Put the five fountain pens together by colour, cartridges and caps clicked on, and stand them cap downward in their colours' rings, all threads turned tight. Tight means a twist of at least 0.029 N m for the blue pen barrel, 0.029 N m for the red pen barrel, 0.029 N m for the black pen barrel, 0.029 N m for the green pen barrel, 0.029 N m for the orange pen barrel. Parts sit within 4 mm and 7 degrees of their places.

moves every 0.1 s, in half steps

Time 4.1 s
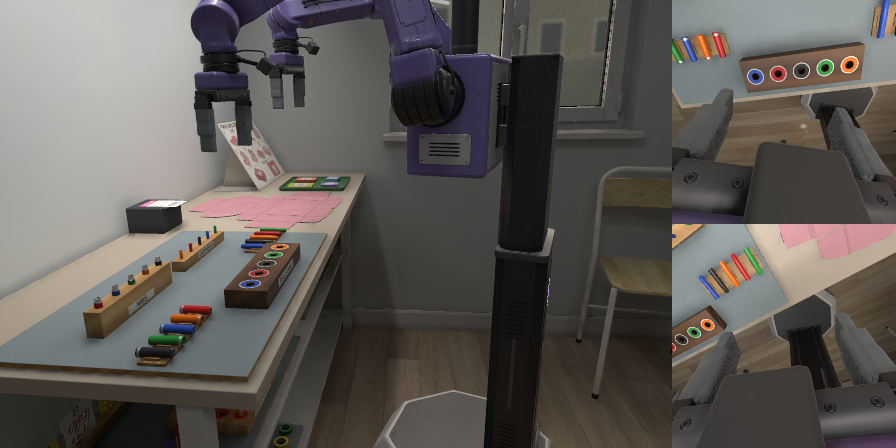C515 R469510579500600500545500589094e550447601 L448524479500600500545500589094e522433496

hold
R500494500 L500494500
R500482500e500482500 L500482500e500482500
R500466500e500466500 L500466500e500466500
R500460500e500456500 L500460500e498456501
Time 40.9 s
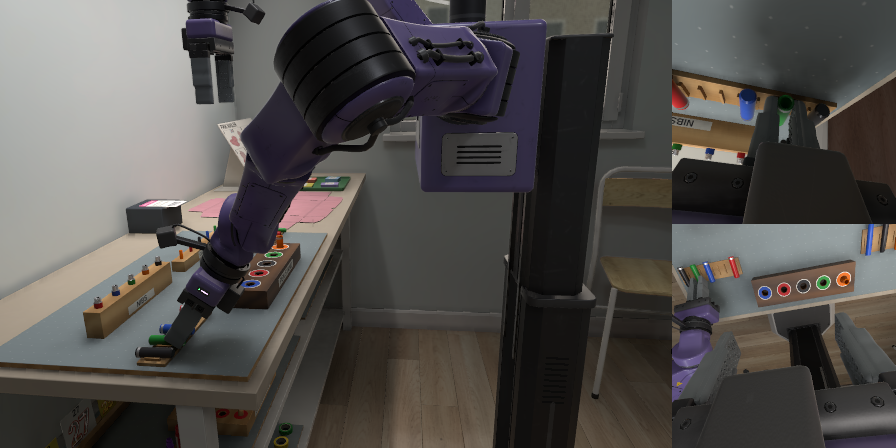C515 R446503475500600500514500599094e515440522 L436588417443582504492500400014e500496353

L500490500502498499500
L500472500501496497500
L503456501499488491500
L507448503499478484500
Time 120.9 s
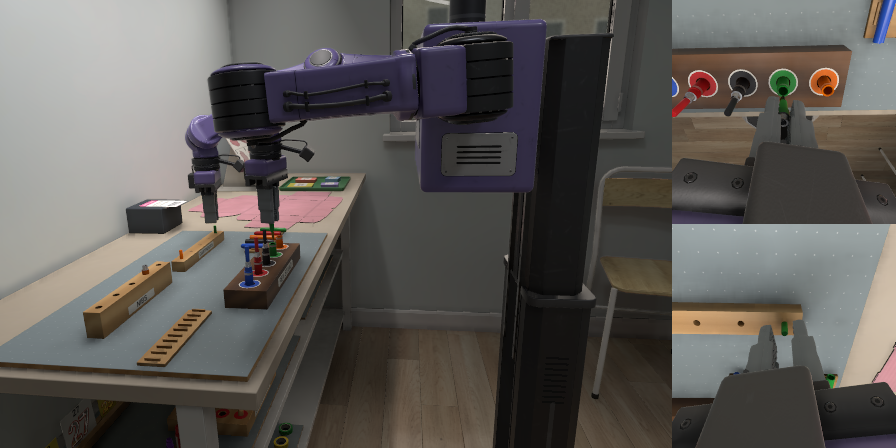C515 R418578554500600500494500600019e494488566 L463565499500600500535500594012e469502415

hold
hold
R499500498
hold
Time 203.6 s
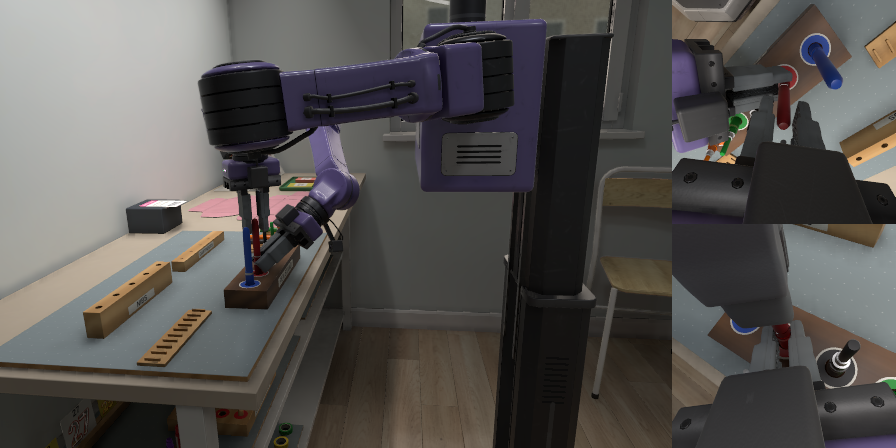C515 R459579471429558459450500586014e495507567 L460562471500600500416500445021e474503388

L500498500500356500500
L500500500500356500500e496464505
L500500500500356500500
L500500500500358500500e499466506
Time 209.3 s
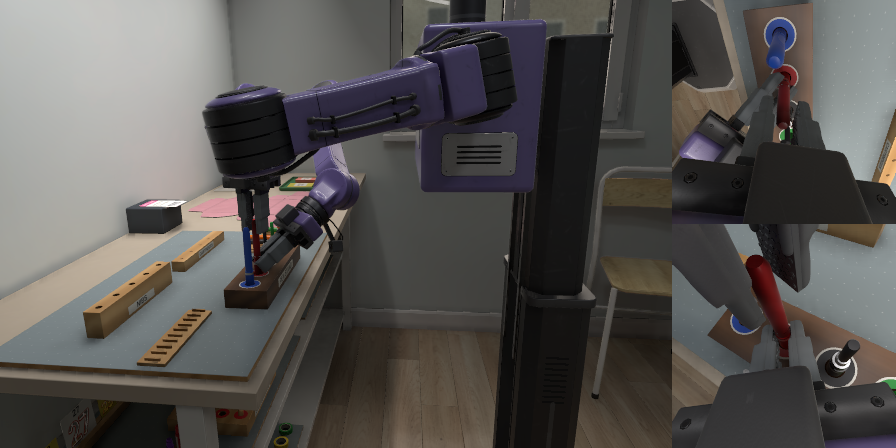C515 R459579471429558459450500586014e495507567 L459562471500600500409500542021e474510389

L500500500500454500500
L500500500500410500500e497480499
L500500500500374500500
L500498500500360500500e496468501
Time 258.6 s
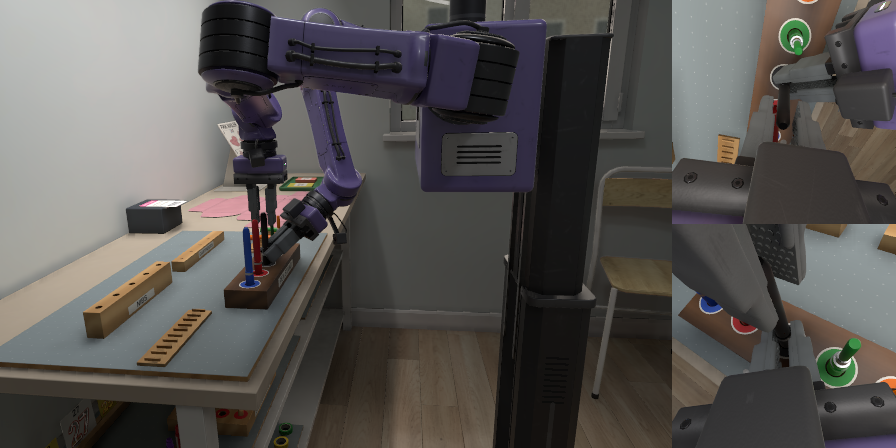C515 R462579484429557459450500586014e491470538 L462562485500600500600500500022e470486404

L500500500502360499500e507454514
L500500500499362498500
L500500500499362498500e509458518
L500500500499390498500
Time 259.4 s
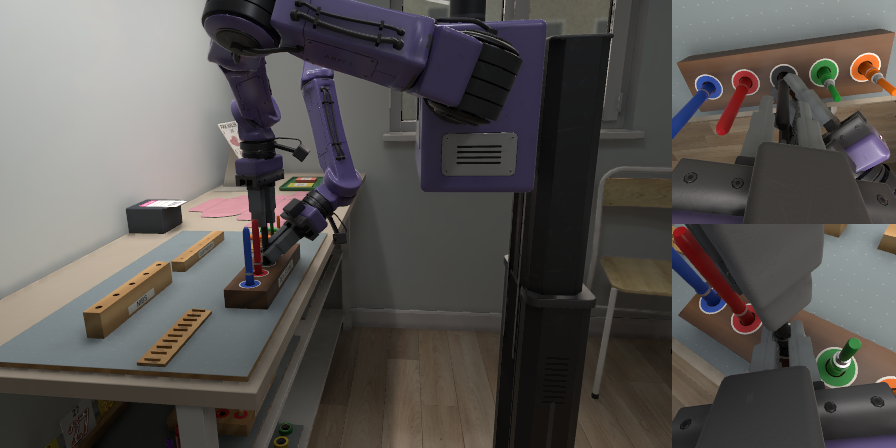C515 R462579484429557459450500586014e491470538 L462562485500600500545500589017e473475408

L500500500500500500500
hold
hold
L500500500500528500500e496516493
L500500500500570500500
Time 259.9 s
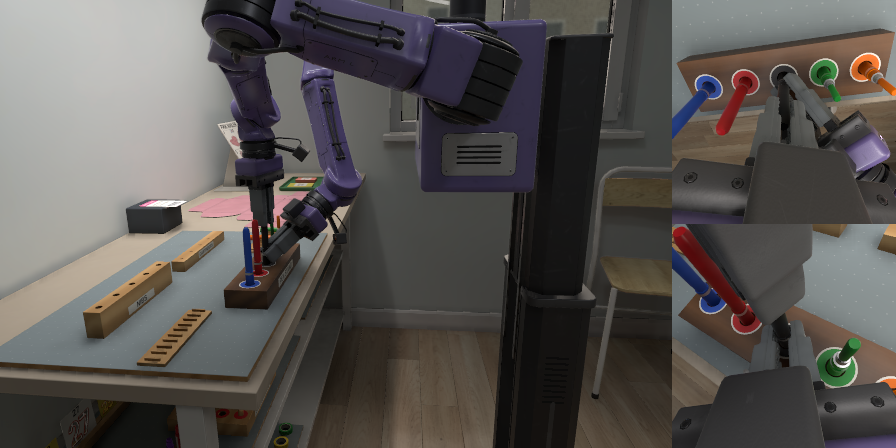C515 R462579484429557459450500586014e491470538 L462562485500600500547500588012e473475408

L500500500500610500500e491542482
L500500500500632500500
L500500500500638500500e491550482
L500500500501638502500
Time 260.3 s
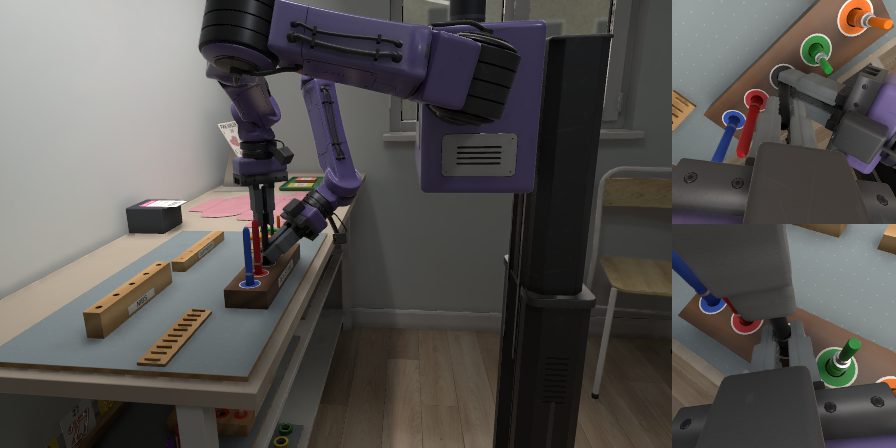C515 R462579484429557459450500586014e491470538 L462562485500600500592500539012e471482405

L500500500502638499500e493550483
L500500500502638499500
L500500500500638500500e497544488
L500500500501638502500
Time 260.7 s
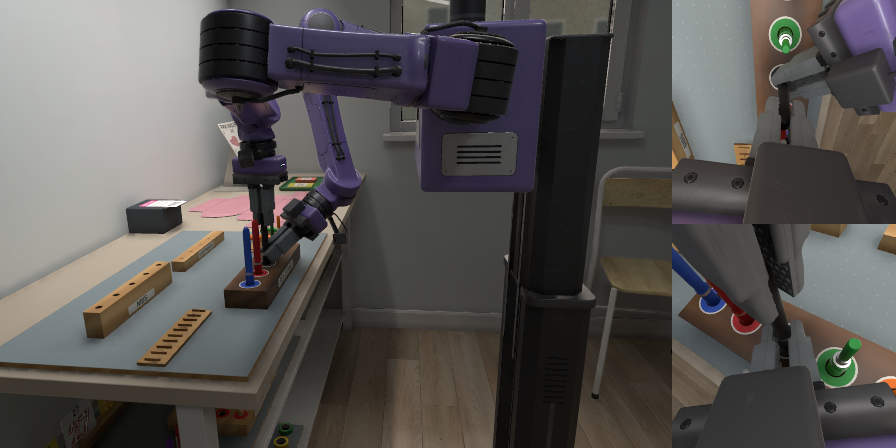C515 R462579484429557459450500586014e491470537 L462562485501600500592499461012e470489403

L501500502501638502500e498544494
L500500500503638501500
L500500500502638499500e501544494
L500500500502638499500
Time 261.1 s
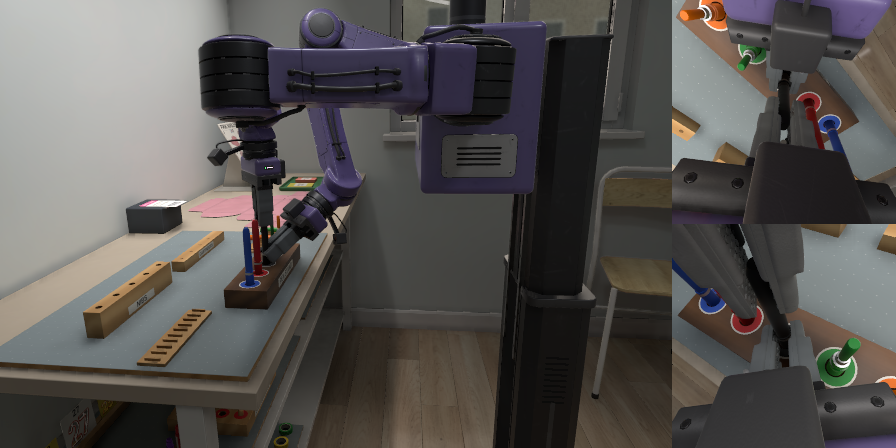C515 R462579484429557459450500587014e492470538 L462562485500600500537500407012e470496402

L498500501500638500500e502544499
L499500503501638502500
L501500502503640501500e504544495
L501500502503640501500e505544497
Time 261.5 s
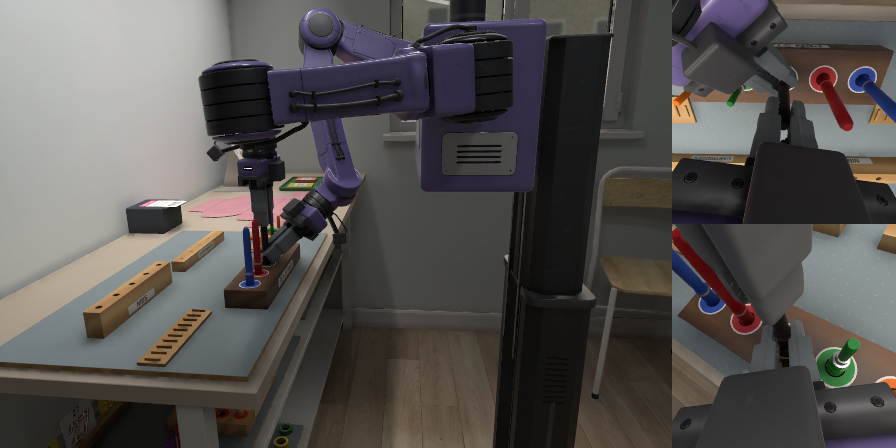C515 R462579485429557459450500587014e491470538 L462562485500600499460499409012e470503402

L500500500502640499500
L500500500502638499500e506540498
L498500501502638499500
L501500502500638500500e508544502
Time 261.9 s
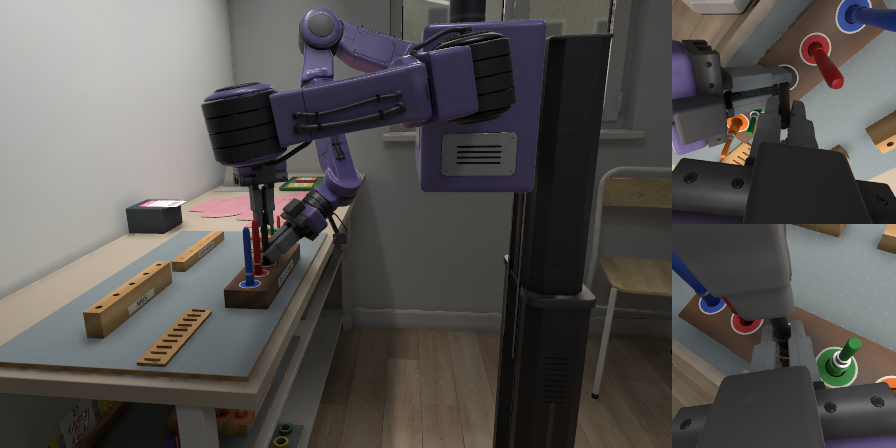C515 R462579484429557459450500587014e491470537 L462562485500600500406500465012e471509401

L501500502501640502500
L500500500500640500500e509544503
L500502500500612500500
L500502500500568500500
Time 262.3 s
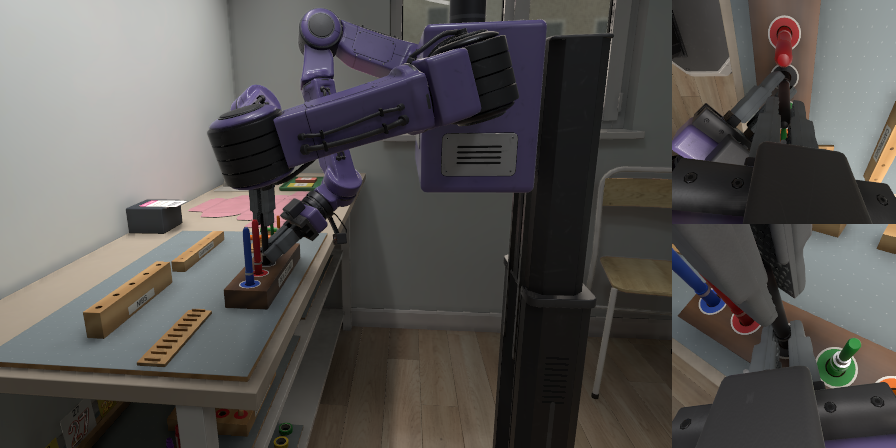C515 R462579484429557459450500587014e491470537 L462562485500600500409500540012e472516402

hold
L500500500500508500500
hold
hold
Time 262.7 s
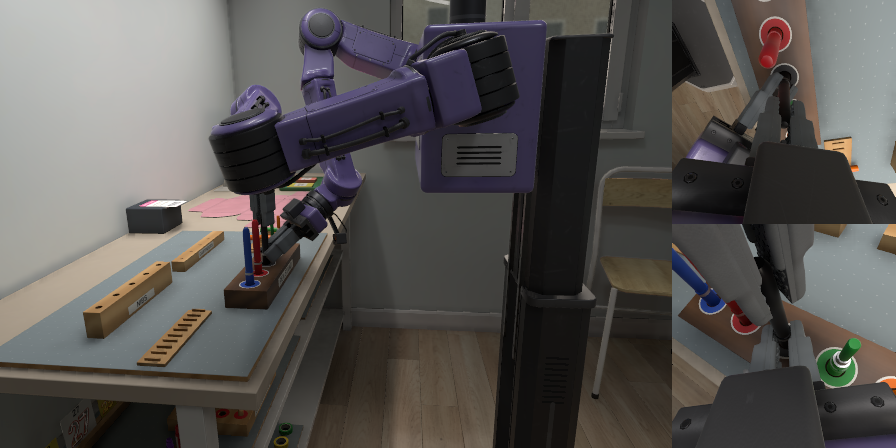C515 R462579484429557459450500587014e491470538 L462562485500600500414500552011e473517402

L500500500500500500510
hold
hold
hold
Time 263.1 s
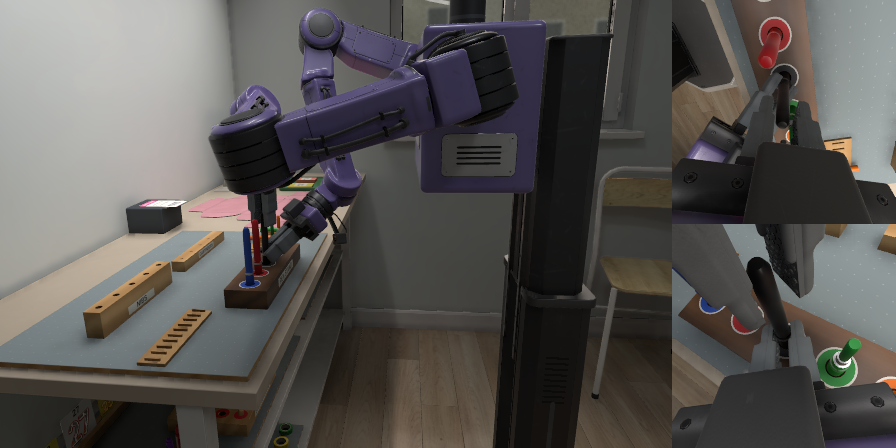C515 R462579484429557459450500586014e492470538 L462562485500600500414500551021e473517402

L500500500500490500500
L500500500500450500500e498488497
L500500500500404500500
L500500500500370500500e492464496
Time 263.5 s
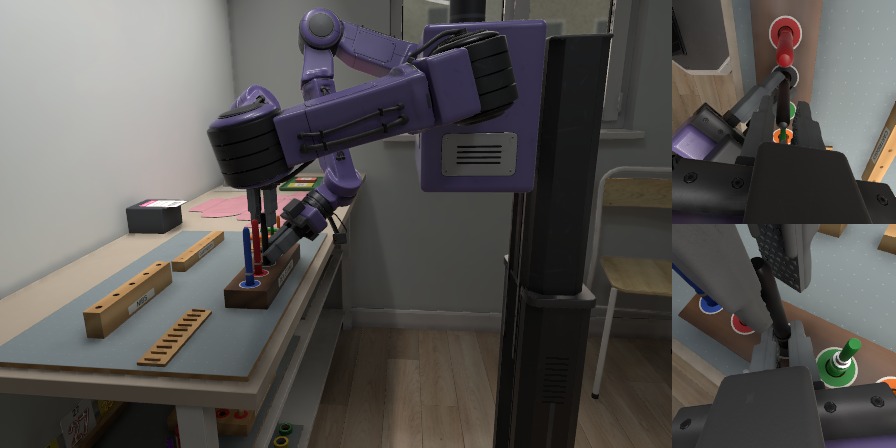C515 R462579484429557459450500586014e491470537 L462562485500600500402500522021e472515402

L500500500500358500500e492462496
L500500500500356500500e493466497
L500498500500356500500
L502498499500354500500e494462499
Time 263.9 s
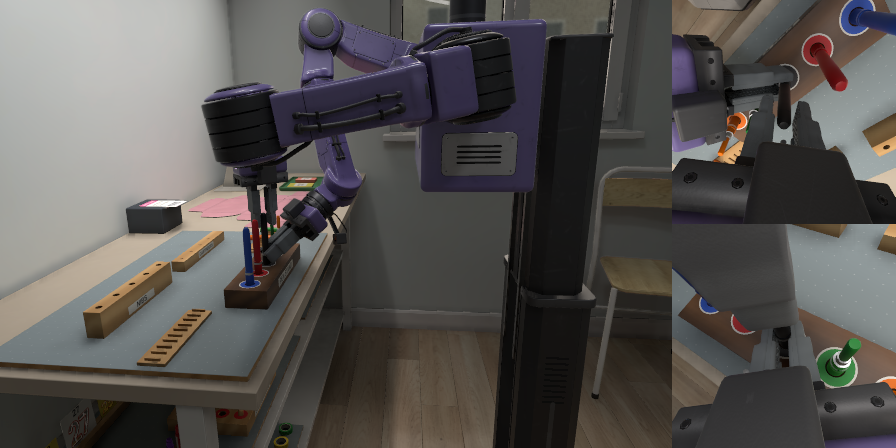C515 R462579484429557459450500586014e491470537 L462563485500600500418500443021e471508401

L500498500500366500500
L500500500500406500500
L500500500500450500500
hold
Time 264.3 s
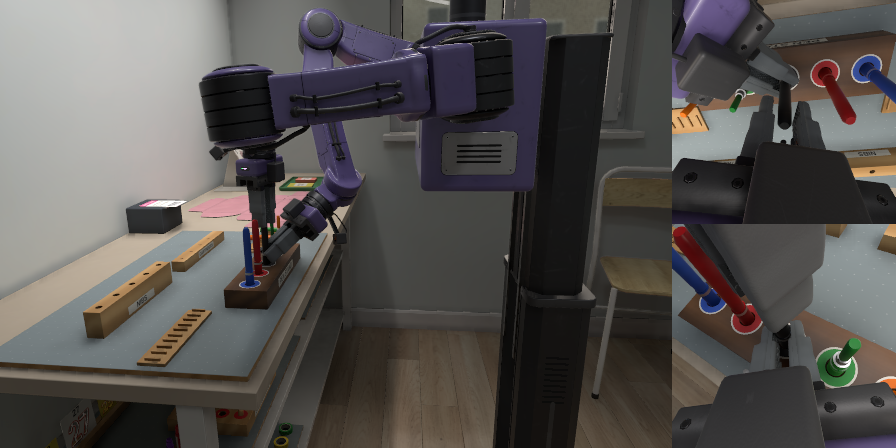C515 R462579484429557459450500586014e491470537 L462562485500600500457500410021e470503401

L500500500500498500485
hold
L500500500
L500500500500500500500
L500500500500510500500
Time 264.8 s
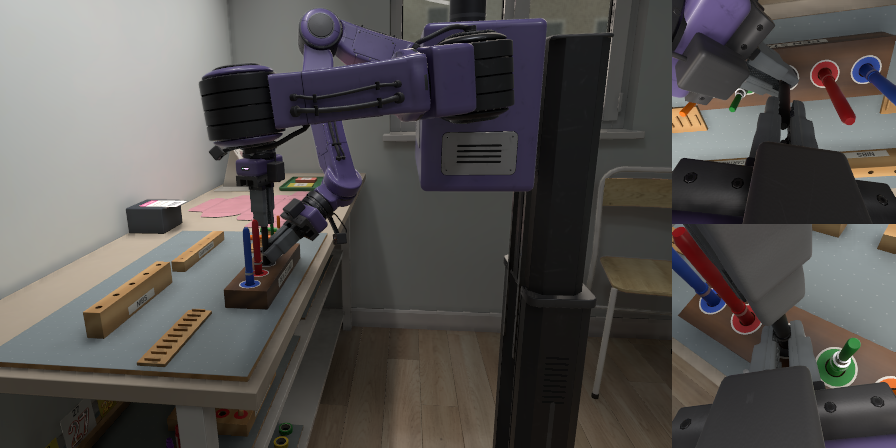C515 R462579484429557459450500587014e491470538 L462562485500600500457500410012e470503401

L500500500500550500500e502518499
L500500500500596500500
L500500500500630500500e506544501
L500500500500644500500
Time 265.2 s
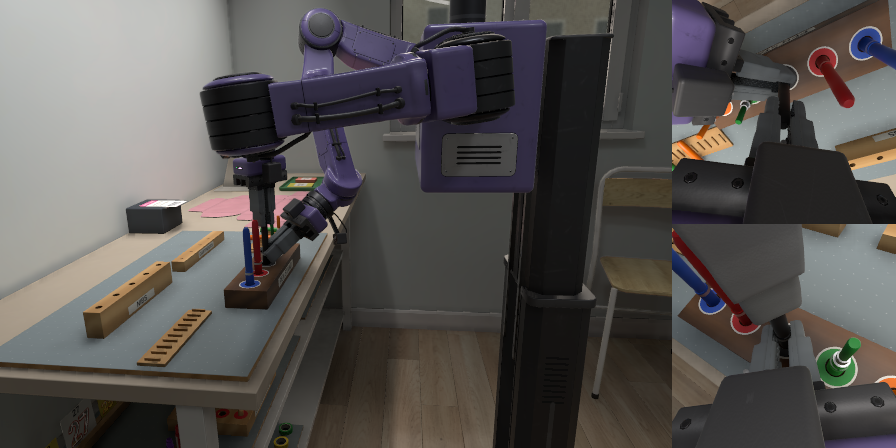C515 R462579484429557459450500587014e491470537 L462562485500600500424500435012e471506401

L500500500500646500500e508546502
L500500500500646500500
L501500502500646500500e509542503
L500500500500636500500
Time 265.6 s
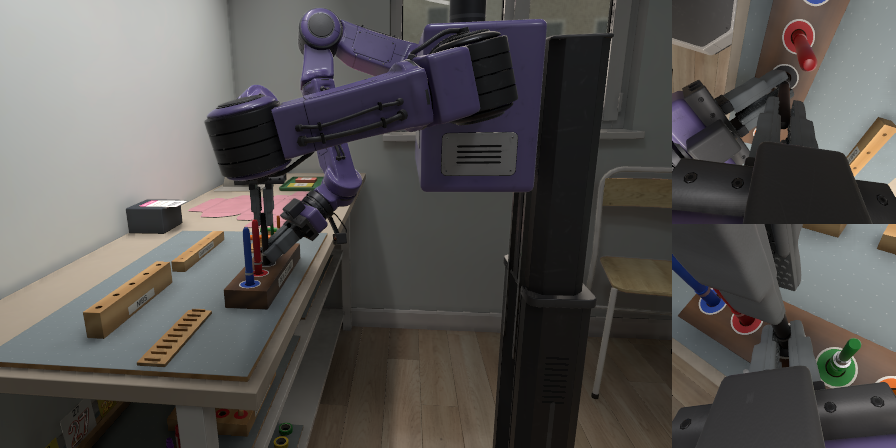C515 R462579484429557459450500587014e491470537 L462562485500600500401500512012e472513402

L500500500500594500500
L500500500500550500500
hold
hold
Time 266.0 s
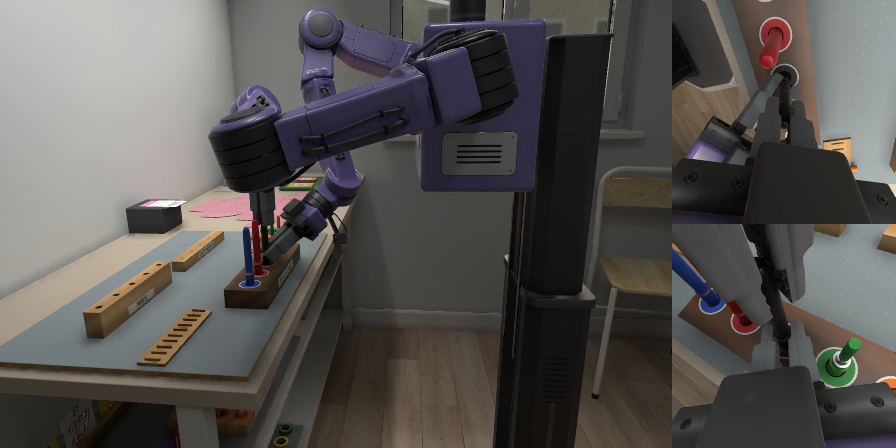C515 R462579484429557459450500587014e491470537 L462562485500600500414500551011e473516402

hold
L500500500500500500510
hold
hold
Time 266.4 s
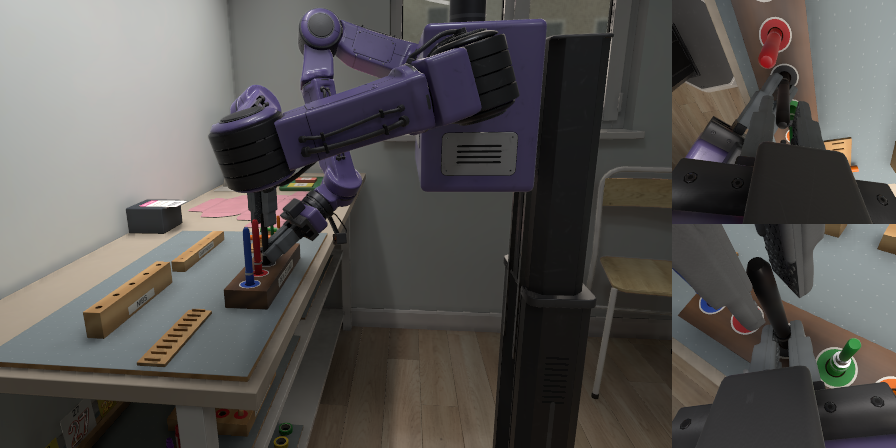C515 R462579484429557459450500586014e491470537 L462562485500600500414500551021e473516402

hold
L500500500500490500500
L500500500500450500500e498492497
L500500500500404500500
L500500500500370500500e492468496
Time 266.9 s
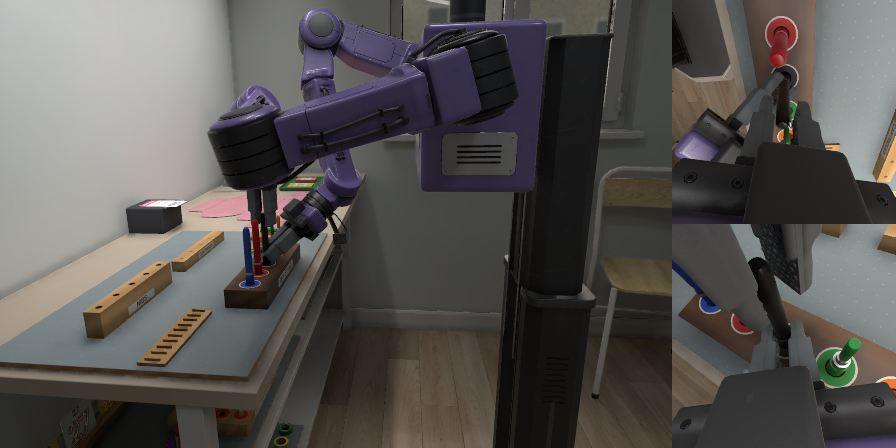C515 R462579484429557459450500586014e491470537 L462563485500600500405500531021e472515402

L500500500500358500500e492464496
L500500500500356500500
L500498500500354500500e493460497
L502500499500354500500e494462499
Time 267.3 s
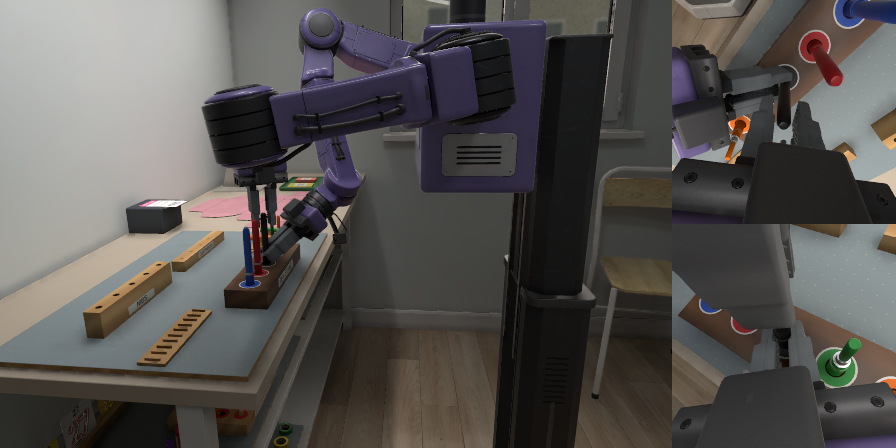C515 R462579484429557459450500586014e491470538 L462563485500600500412500452021e471508401

L502500499500354500500
L500500500500354500500e496462498
L500498500500354500500
L500498500500354500500e497462507
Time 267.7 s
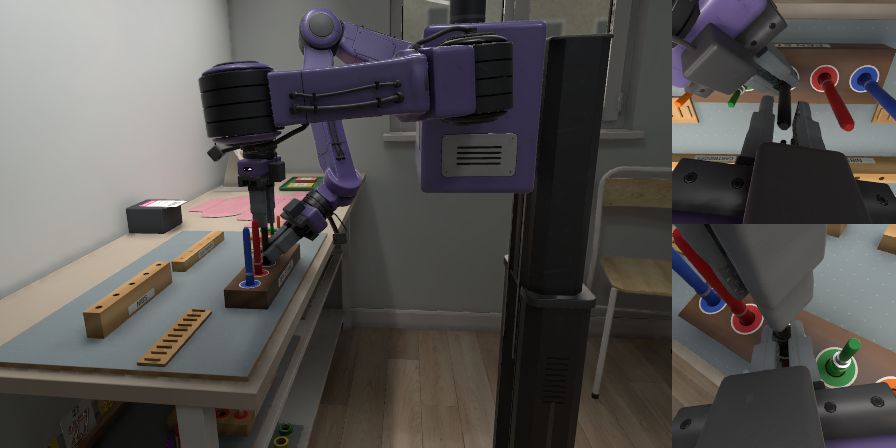C515 R462579484429557459450500586014e492470538 L462563485500600500478500403021e470502401

L500498500500356500500
L500500500500356500500e499462503
L500500500500354500500
L500500500499354498500e501462504
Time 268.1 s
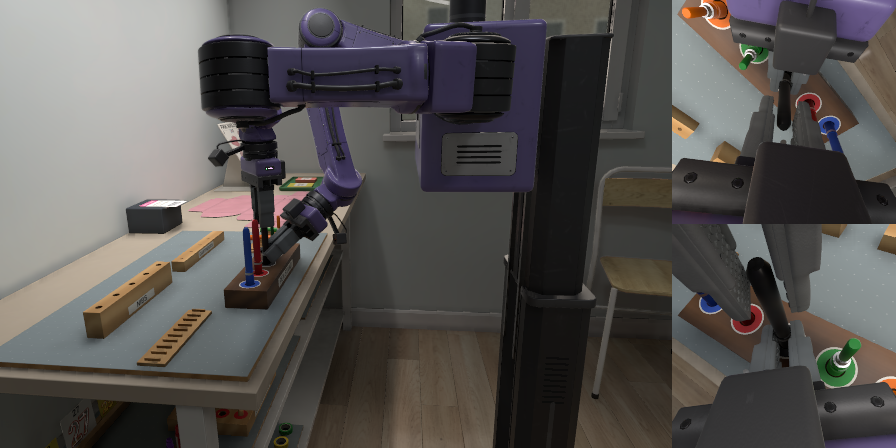C515 R462579484429557459450500586014e491470537 L462563485500600500557500418021e470494402

L500500500499364498500
L500500500500406500500
L500500500500450500500
hold
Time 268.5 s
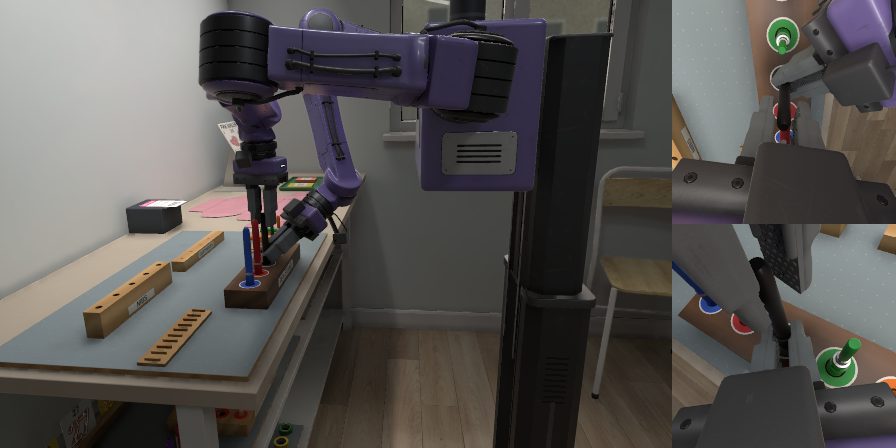C515 R462579484429557459450500586014e491470537 L462562485500600500594500466021e470489403

L500500500500498500485
hold
hold
hold
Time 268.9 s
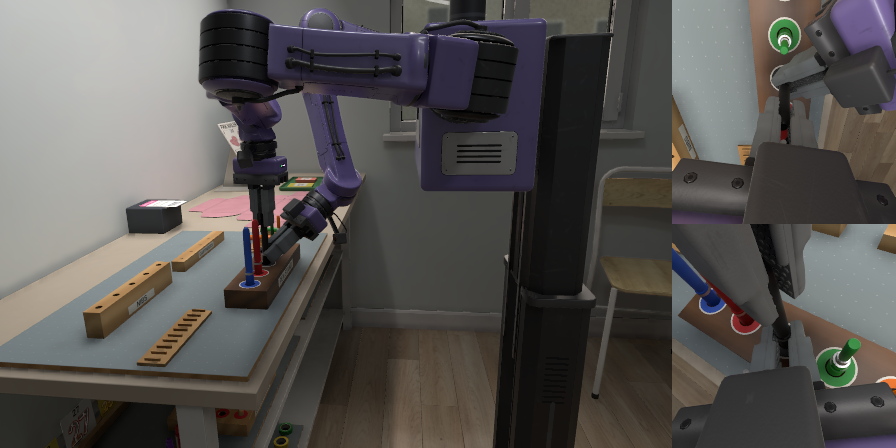C515 R462579484429557459450500587014e491470538 L462563485500600500594500467012e470489403

L500500500500510500500
L500500500500550500500e499520496
L500500500500596500500
L500500500500630500500e498546487
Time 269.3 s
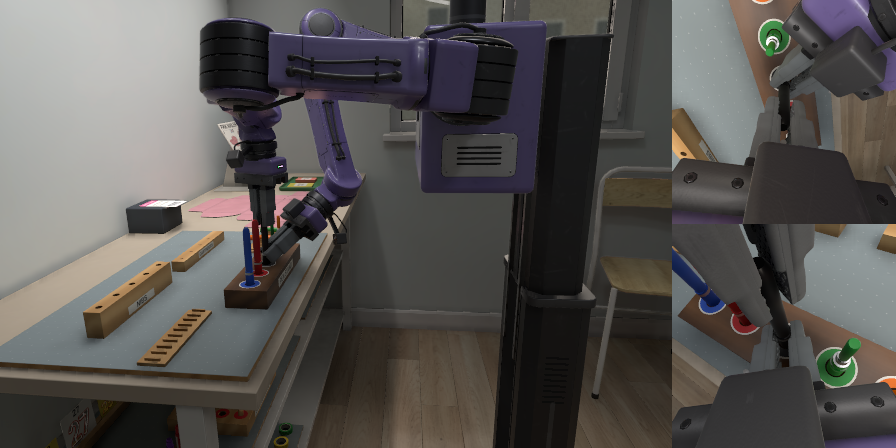C515 R462579484429557459450500587014e492470538 L462563485500600500580500440012e470491403

L500500500500644500500
L500500500500646500500e500546493
L500502500500648500500
L500500500501646502500e503548493
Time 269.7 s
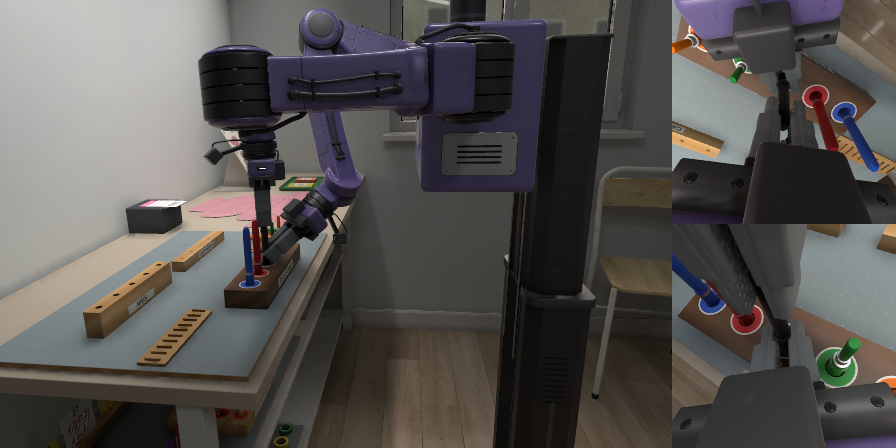C515 R462579484429557459450500587014e491470537 L462563485500600500509500400012e470498402

L500500500503646501500
L500500500502646499500e505550497
L500500500500646500500
L500502500500648500500e506544501
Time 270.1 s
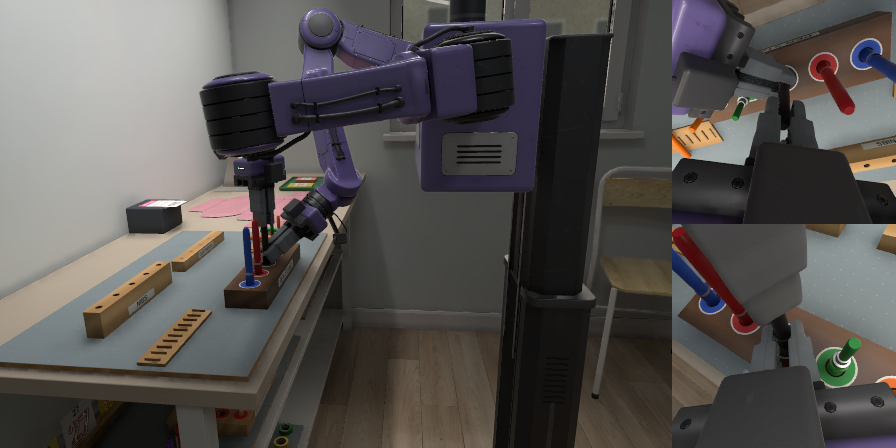C515 R462579484429557459450500587014e491470537 L462562485500600500432500426012e471505401

L501502502501646502500
L501502502502648499500e507542500
L500502500500646500500e508544502
L500502500500648500500
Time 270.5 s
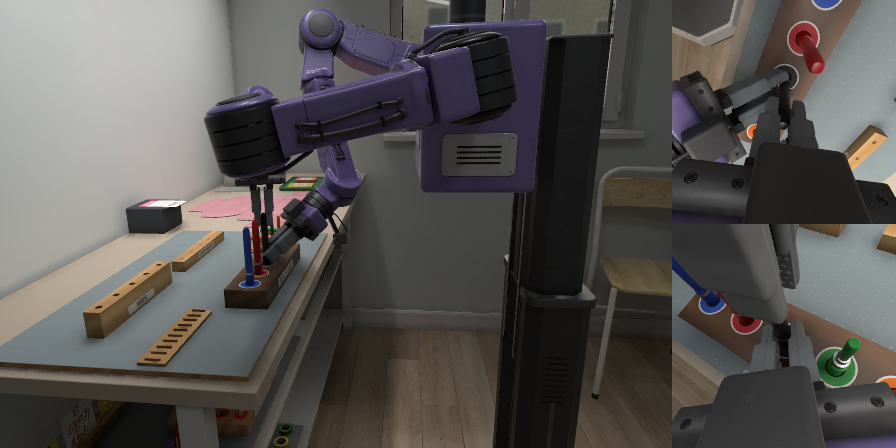C515 R462579484429557459450500587014e491470537 L462563485500600500400500501012e472512401

L500502500500636500500e511542505
L500502500500596500500
hold
hold
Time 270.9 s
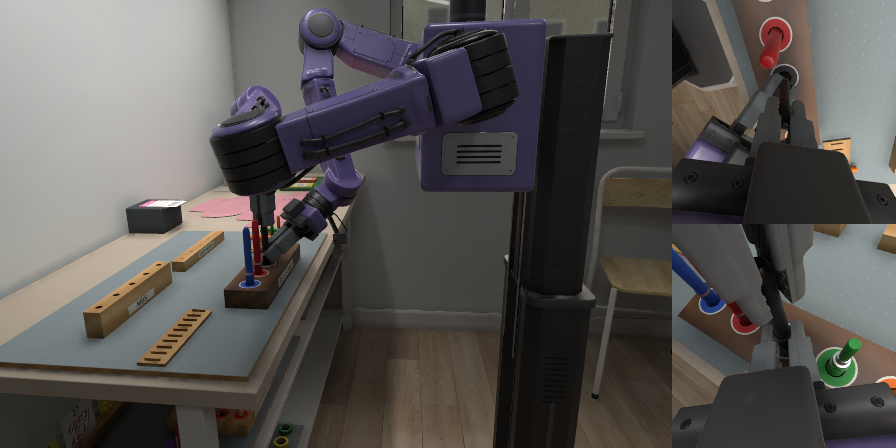C515 R462579484429557459450500587014e491470537 L462563485500600500414500551012e473517402

hold
hold
R500500500500498500512 L500500500500500500513
hold
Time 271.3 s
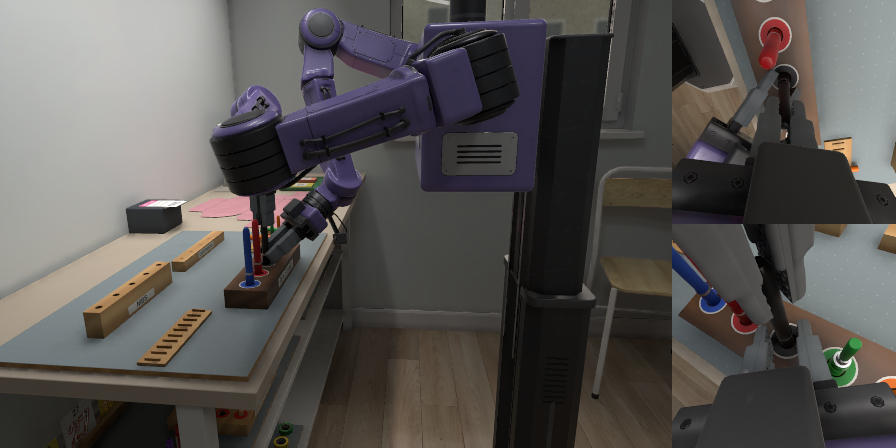C515 R462579484429557459450500586026e491470537 L462563485500600500414500552024e473517402

hold
hold
R504496502 L500496500500496500500
R515482509 L500480500500482500500
R527466516502498499500 L501460497500466500500
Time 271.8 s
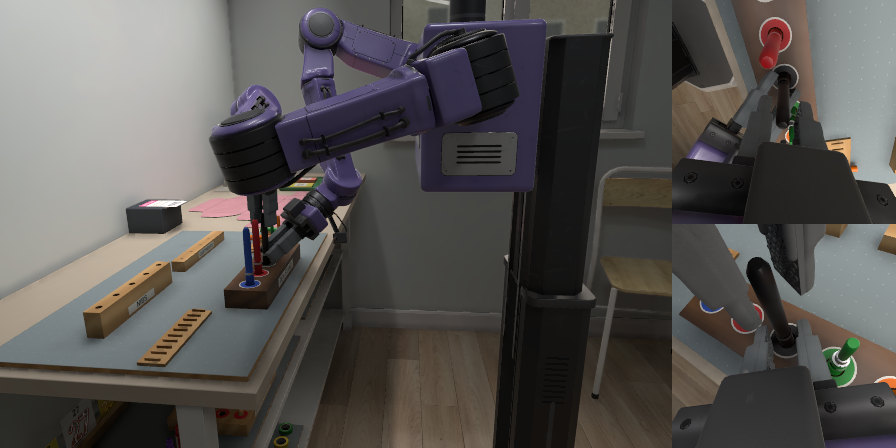C515 R462579485430557458449500586026e492469538 L462562485500600500413500550024e473516402

R530448516504490495500 L499440488500454500500
R527438511507478488500 L497434471500450500500e493444471
R516434506511468483500 L492446438500448500500e505458442
R512434507516462480500 L489466414500448500500
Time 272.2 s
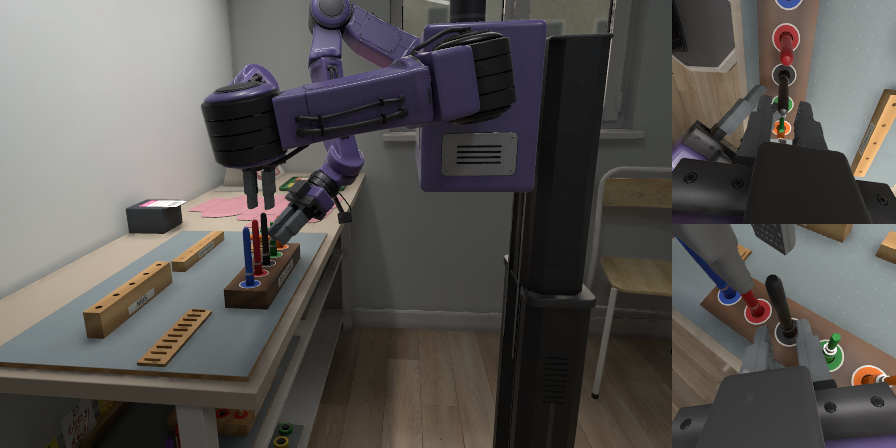C515 R467569487437562454441500581026e498457544 L461552481500600500403500524024e472508398

R507438510518458481500 L487490415500448500500
R505444516520458480500 L490504435499442498500
R507450524519458482500 L496508464499418498500e510482467
R503454534521458481500 L498504487499390498500e503472483
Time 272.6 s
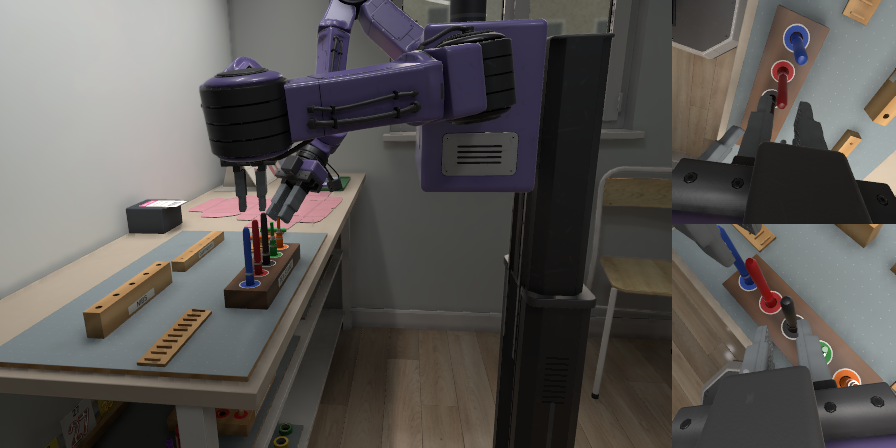C515 R468560489456573448424500565026e510446554 L459551468500600501401500490024e474504386

R503460541521458484500 L500502500499368498500e498462494
R501464545523458485500e543506577 L498500501500360500500
R500468548524458486500 L499500498500356500500e497458499
R500470550526456488500 L499498498500356500500
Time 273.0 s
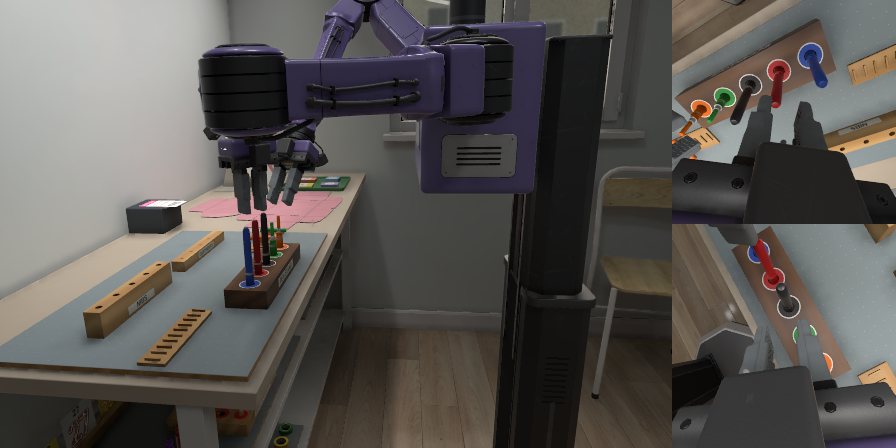C515 R468553496475583450411500545026e519446567 L459551468500600500436500423024e474498385

R499478556527456490500 L502500499499356498500e499462503
R499482560526456492500e515514533 L500500500499358498500
R498486566527458494500 L500500500499358498500
R499490570527458494500 L500502500500356500500
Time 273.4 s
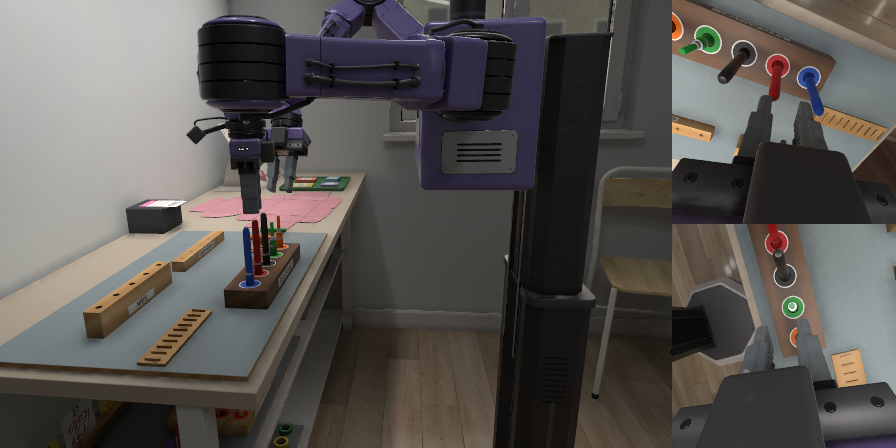C515 R468550506491591459402500521026e521448574 L459552468501600500513500401024e474492386

R496490574527458497500 L500498500500356500500e505450504
R494494578528458498500 L500498500500356500500e504454507
R492498582527458501500 L500498500499358498500
R491502585527458501500 L500500500499358498500e505458511
